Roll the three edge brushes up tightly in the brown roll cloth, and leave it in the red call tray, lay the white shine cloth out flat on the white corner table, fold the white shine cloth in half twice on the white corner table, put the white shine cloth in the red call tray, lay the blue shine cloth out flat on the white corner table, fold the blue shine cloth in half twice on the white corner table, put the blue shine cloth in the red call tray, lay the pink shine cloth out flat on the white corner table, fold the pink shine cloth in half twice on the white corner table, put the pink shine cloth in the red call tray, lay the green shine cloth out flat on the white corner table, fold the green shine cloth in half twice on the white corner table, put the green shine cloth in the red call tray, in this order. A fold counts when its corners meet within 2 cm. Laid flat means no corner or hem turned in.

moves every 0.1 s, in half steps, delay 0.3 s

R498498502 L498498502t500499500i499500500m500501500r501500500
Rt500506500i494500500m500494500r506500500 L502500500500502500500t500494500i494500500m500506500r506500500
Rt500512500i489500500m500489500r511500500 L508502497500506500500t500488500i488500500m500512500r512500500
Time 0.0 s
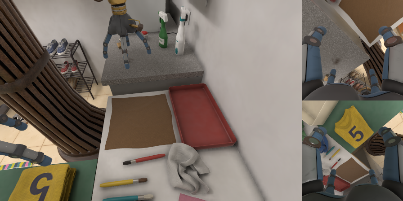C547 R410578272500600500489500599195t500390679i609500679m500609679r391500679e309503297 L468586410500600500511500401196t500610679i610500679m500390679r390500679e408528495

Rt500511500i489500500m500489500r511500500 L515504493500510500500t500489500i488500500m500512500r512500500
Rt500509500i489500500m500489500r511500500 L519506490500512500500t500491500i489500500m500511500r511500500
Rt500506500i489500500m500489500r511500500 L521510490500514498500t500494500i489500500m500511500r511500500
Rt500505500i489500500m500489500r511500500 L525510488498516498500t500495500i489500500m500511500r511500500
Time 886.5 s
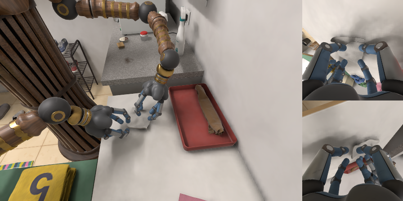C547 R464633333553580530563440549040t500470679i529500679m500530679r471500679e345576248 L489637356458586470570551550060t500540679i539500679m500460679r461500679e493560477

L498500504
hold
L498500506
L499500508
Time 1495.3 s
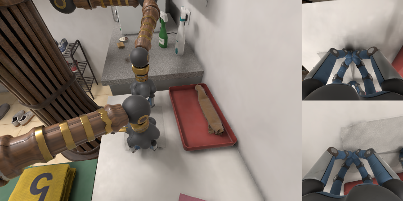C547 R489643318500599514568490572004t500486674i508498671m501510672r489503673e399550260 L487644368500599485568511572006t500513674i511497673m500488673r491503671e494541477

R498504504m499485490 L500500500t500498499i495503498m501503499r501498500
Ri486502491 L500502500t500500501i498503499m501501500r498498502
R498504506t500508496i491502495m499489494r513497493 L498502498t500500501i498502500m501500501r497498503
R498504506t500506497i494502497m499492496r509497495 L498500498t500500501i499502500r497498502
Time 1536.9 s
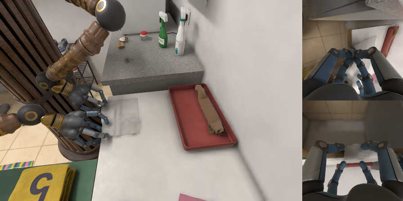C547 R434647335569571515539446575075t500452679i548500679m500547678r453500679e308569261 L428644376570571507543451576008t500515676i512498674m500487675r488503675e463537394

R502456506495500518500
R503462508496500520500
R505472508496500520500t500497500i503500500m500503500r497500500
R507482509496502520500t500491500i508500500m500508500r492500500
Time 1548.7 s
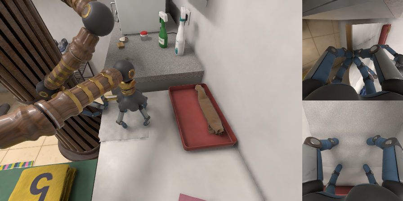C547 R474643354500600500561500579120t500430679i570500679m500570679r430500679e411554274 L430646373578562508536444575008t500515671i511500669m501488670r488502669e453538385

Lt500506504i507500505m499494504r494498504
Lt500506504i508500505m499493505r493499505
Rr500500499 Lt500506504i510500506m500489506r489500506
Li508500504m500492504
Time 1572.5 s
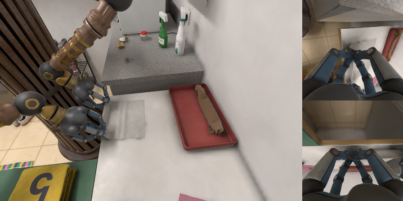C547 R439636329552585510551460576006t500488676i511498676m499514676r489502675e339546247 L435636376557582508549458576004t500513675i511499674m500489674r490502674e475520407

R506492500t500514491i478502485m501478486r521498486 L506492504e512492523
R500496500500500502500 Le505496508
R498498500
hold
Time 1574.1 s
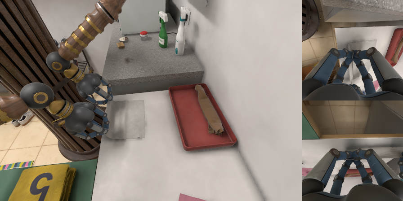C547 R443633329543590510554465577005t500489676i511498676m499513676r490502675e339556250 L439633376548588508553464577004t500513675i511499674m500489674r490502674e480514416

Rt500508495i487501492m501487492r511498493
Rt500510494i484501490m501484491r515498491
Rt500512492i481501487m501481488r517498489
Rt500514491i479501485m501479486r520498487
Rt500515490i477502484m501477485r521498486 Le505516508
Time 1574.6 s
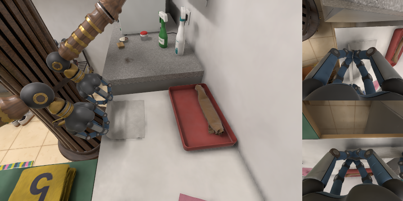C547 R443633329543590510554465577005t500488676i511498676m499513676r490502675e338559251 L439633376548588508553464577004t500513675i511499674m500489674r490502674e480514416

Le514536521
Le516552529
Le514556529
Le512556529
Le508542521
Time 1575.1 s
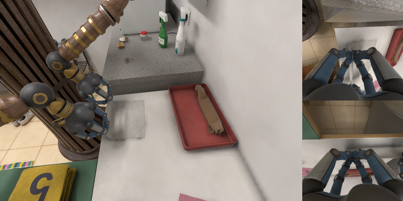C547 R443633329543590510554465577005t500488676i511498676m499513676r490502675e338559251 L439632376548588508553464577004t500513675i511499674m500489674r490502674e482521419

hold
hold
hold
hold
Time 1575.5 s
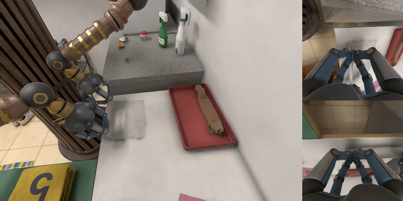C547 R443633329543590510554465577005t500488676i511498676m499513676r490502675e338559251 L439633376547588508553464577004t500513675i511499674m500489674r490502674e484529424

hold
Le503524512
Le504546522
Le504552526
Le502542520
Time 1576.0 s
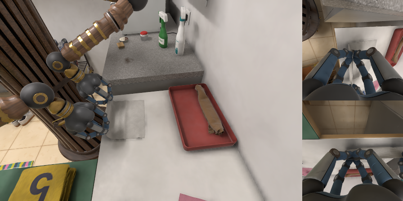C547 R443633329543590510554465577005t500488676i511498676m499513676r490502675e338559251 L439633376548588508553464577004t500513675i511499674m500489674r490502674e484531425

hold
hold
hold
R506492500498502504500 L504494504500498506500
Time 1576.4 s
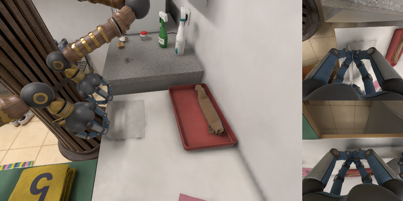C547 R443633329543590510554465577005t500488676i511498676m499513676r490502675e338559251 L439633376548588508553464577004t500513675i511499674m500489674r490502674e485539429

R512484499499502510500 L512486505501498512500
R518480501497500514500 L520482504501498516500
R522480500497500516500 L524480504503498518500
R522480500497500516500 L524480504501498518500
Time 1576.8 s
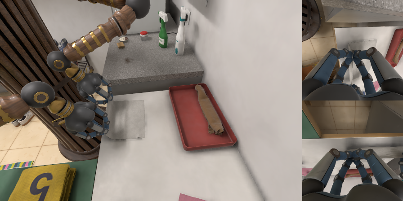C547 R444632328540591510556468576005t500488676i511498676m499513676r490502675e342557250 L440631376544590508554466577004t500513675i511499674m500489674r490502674e486538433

R520480498499500516500 L522482504501498518500
R520482498499500516500 L522482504502500520500
R522480500499500518500 L524482504500500520500
R524480502499500518500 L526482504500498520500
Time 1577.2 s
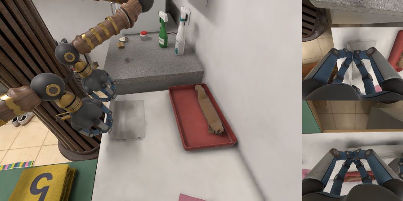C547 R448628328529595508559475577005t500489676i511498676m499513676r490502675e355551249 L445627376531594510557473577004t500513675i511499674m500489674r490502674e490535444

R524482500499500518500 L527484506502498522500
R524484500500500520500 L524486504502500522500
R522486500500498520500 L524488504500500522500
R524490500500498520500 L524492504500498520500
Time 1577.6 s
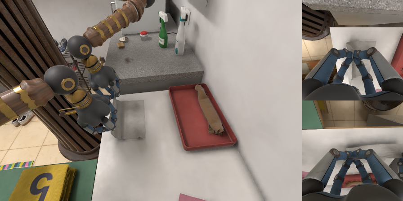C547 R453625328515598508562484577005t500488676i511498676m499513676r490502675e368545250 L450624376516598510561482577004t500513675i511499674m500489674r490502674e492533455

R524494500499500518500 L526496504502500520500
R524496500499500518500t500515491 L526500504502500520500
R524500502499500518500 L524502504502500520500
R524504502499500518500 L525506506502500520500e500512522
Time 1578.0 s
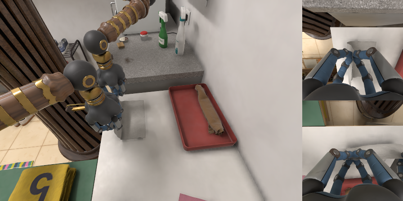C547 R458623328501600509563493577005t500489676i511498676m499513676r490502675e380542253 L455622376501599511563491577004t500513675i510499674m500489674r490502674e493535464

R524508500500500520500 L525512506502500520500e497520516
R524510500500500520500 L527514506501500518500e495528516
R524512502499502518500 L525516506501500518500e495528512
R524516502499502518500 L524518504501500518500e496522506
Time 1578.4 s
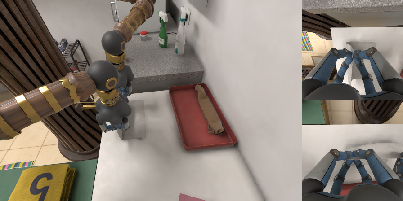C547 R463624328486599509563502577005t500489676i511498676m499513676r490503675e392541257 L460623376486598512564500577004t500513675i510499673m500490673r490502674e493539469

R524516500497500518500 L522518504501500518500
R524514500497500516500 L523516506499500518500
R522514500499500516500 L523516506499500518500
R520514500499500516500 L523518506501500518500
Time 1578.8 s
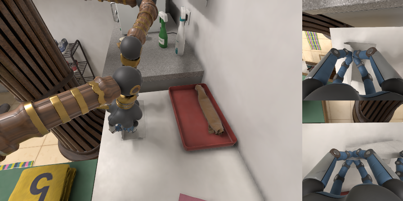C547 R468628328472596509563511577005t500489676i511498676m499513676r490503675e402543264 L466627376472595512563509577004t500513675i510499673m500490673r490502674e492543471

R520516500497500516500 L520520504501500516500
R522518502497500518500 L520522504499500518500
R522520502497500518500e556510552 L521522506499502518500
R522520502497500518500e550512552 L521524506499502518500
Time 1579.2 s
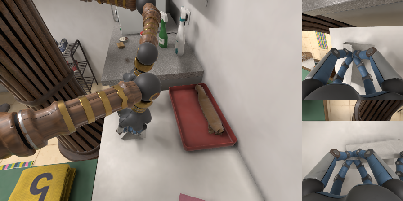C547 R472631328460591509561519577005t500489676i511498676m499513676r490503675e412545271 L470630377459591512561517577004t500513675i510499673m500490673r490502674e490549471

R520520500497500516500e550514554 L521524506499500518500
R518518501497500514500e542514551 L516522505501500516500
R514514499499500512500e540512547 L512518503501500512500
R508510499499500508500 L508512505501500508500
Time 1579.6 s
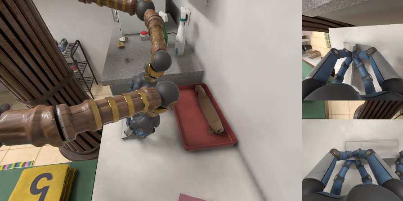C547 R477635329447584508558529576005t500489676i511498676m499513676r490503675e422547281 L475635377447584511559527576004t500513675i510499673m500490673r490502674e489555469

R504506500498500504500 L504508506500500506500
R502502500498500502500 L500504504
hold
hold
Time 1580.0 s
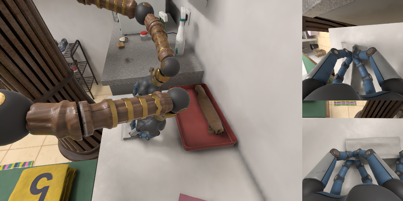C547 R479638329441580508556533576005t500489676i511498676m499513676r490503675e427549288 L477638377441580511556531576004t500513675i510499673m500490673r490502674e488558467

hold
R502500500 L500504504500500500500
R506502500498500502500 L502506504500502502500
R512506499498500504500 L504508504500502506500
R514508501498500504500 L504510504500500506500
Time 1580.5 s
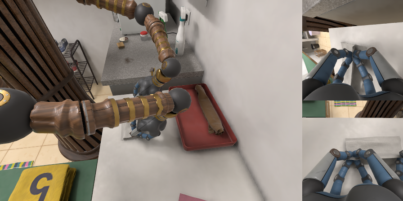C547 R479638329441580508556533576005t500489676i511498676m499513676r490503675e427549289 L477638377440579511556532576004t500513675i510499673m500490673r490502674e487559467

R516508501498500504500 L504512506500500506500
R516506501498500504500 L504510506499502508500
R514506501498498504500 L504510504
R512506501 L504510504500500506500
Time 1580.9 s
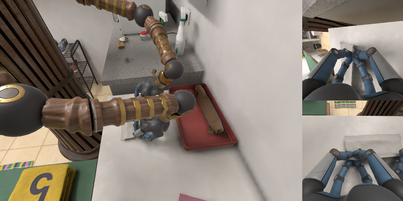C547 R483640329438578508555536576005t500489676i511498676m499513676r490503675e431551294 L479640377437577511555534576004t500513675i510499673m500490673r490502674e487561465

R508504501498500502500 L502506504
R506502500 L500504504500502502500
hold
hold
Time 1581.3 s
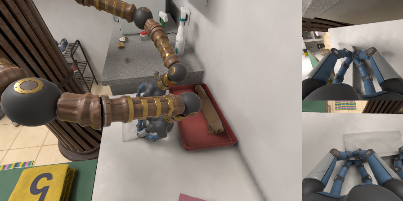C547 R486642330435576507553538576005t500489676i511498676m499513676r490503675e435552301 L480642377433574510554538576003t500513675i510499673m500490673r490502674e486563463

R498498498 L498502504502500500500
L498502504
hold
L496500502
L496498502i483501489m500517489r518498488
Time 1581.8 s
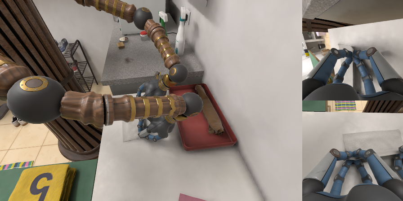C547 R486642330435576507553538576005t500489676i511498676m499513676r490503675e435553302 L481642378433574511554538575003t500513675i510499673m500490673r490502674e486563462

R498490500t500510494i484502490m501483490r515497491 L496492504t500488493i484501490m500516490r517497489e503490492
R498484502t500499499i498502498m501496498r501497499 L498486506t500489493i485501490r516497489
R498486500t500490502i510502502m501507502r489497503 L498486506t500494496i490501495m500509495r510497494
R496492498t500489503i511502503m501509503r488498504 L494492504t500502500i502501501m500498501r498498500
R494494500t500491502i511501503m500509502r487498504 L494496500t500508503i510501505m500490505r490497504
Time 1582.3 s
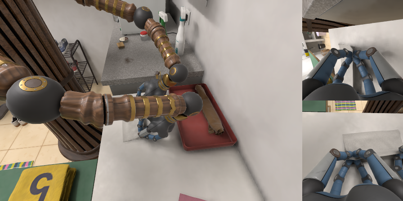C547 R486640330435576507553538576006t500488677i511498676m499514676r490502675e435552301 L481641378433574511554538575003t500513675i510499673m500490673r490502674e486561463

Rt500497501i505500502m500504501r495500502 L494498500t500508503i512500505m500488505r489497504
L496498500t500507503i511500505m499489505r490498505
Rt500501500i499500500 L500500502t500503501i505500502m500495502r495500502
R502498502r501500500 L502500502i501500500m500499500r499500500
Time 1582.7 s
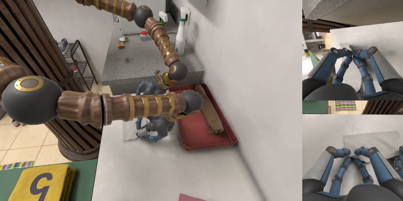C547 R486639330435576507553538576026t500477679i523500679m500522679r477500679e435551300 L480639378433574511554538575018t500519678i518500677m500482677r482500677e487561463

R504500502 L504498502t500499500m500501500
R506500502500500498500 L506498502500500498500r501500500
R508498501 L508498501
R510496503502500496500 L510498503500500496500
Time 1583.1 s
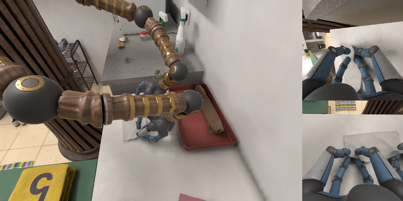C547 R486640330435576507553538576025t500478679i522500679m500522679r478500679e435552301 L481640378433574511554538575025t500522679i522500679m500478679r478500678e487561463

R510498503 L512498503
R512498503500500496500 L512498503502500496500
R512498503500500494500 L512500501502500494500
R512498501500500494500 L512498501500500494500
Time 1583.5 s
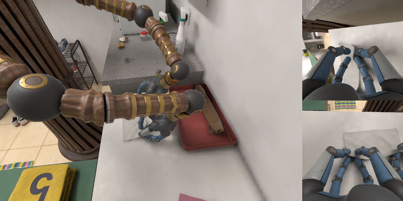C547 R489640330437577508554536576025t500478679i522500679m500522679r478500679e436551303 L484640378435575511555537575024t500521679i522500679m500478679r478500679e487560463

R510498501500500494500 L512498503500498494500
R508498501501500492500 L510498503502498494500
R506498502501500492500 L508498501502500494500
R504498502502500494500 L506498500500500494500
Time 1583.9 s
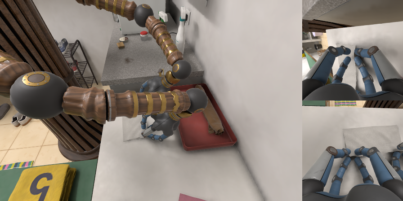C547 R493640330440580508555534576025t500478679i522500679m500522679r478500679e437551304 L487640379438577511556534576024t500521679i522500679m500478679r478500679e487559463

R504496504501500492500t500499500i501500500m500501500r499500500e502494500 L504496502499500492500t500501500i501500500m500499500r499500500
R500492502501500490500e499488488 L500492504501500490500
R498488500501500490500 L498488502501500490500
R496482498501500486500 L498482500501500488500
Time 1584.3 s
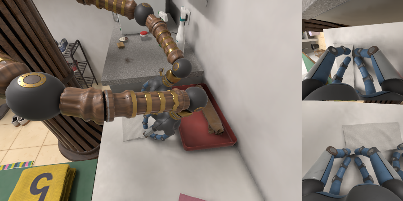C547 R495640331445583508557530576025t500478679i522500679m500522679r478500679e436550301 L489640379442580511557531576024t500522679i522500679m500478679r478500679e488557463

R498474500501500484500 L498476500501500484500e510470505
R496468500503500484500 L496470500503500482500
R496468500503500484500 L496468500503500482500
R496470500503500484500 L496470502501500484500
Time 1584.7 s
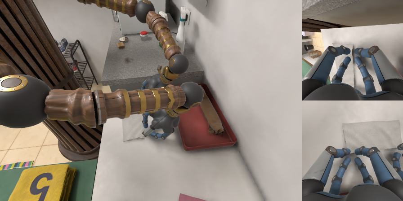C547 R495636331453588509560524577027t500477679i523500679m500523679r477500679e432546293 L489636379450586512560524576026t500522679i523500679m500477679r478500679e490552466

R498472502503500486500 L498472502501500486500
R498478500501502488500 L498478500501500490500
R498484500501500492500 L498484500501500492500
R498490500502500496500 L498490500
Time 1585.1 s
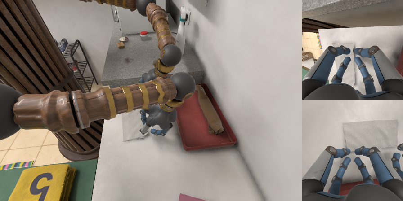C547 R495630331464593510562516577027t500477679i523500679m500523679r477500679e426542284 L489630379461591514562515577026t500522679i523500679m500477679r478500679e491546469

hold
hold
hold
hold
